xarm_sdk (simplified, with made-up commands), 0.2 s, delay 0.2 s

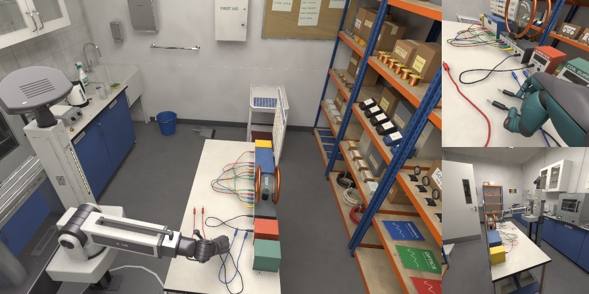R 605 86 40, -21 34 -92, 84 54 0, 8, tips 18 28 104, 18 67 105, 6 36 87, -9 32 78, -18 33 70. Base. Camera 661 -631 1152, -4 81 -59, 100 6 1
arm.set_servo_cartesian([605.3, 85.5, 40.0, 179.7, -23.6, 122.6])
arm.set_gripper_position(77)
arm.move_thumb(17.9, 28.3, 104.2)
arm.move_index(17.5, 67.4, 105.5)
arm.move_middle(6.5, 36.1, 87.0)
arm.move_ring(-8.6, 31.6, 78.4)
arm.move_little(-18.3, 32.5, 70.3)
base.move(0.0, 0.0, 0.0)

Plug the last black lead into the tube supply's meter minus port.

arm.set_servo_cartesian([603.2, 89.4, 36.7, 180.1, -24.2, 122.4])
arm.set_gripper_position(61)
arm.move_thumb(16.9, 29.3, 104.2)
arm.move_index(17.4, 66.2, 105.5)
arm.move_middle(6.4, 36.1, 87.2)
arm.move_ring(-8.9, 31.5, 77.6)
arm.move_little(-17.9, 32.3, 70.1)
base.move(0.1, 0.0, 0.0)
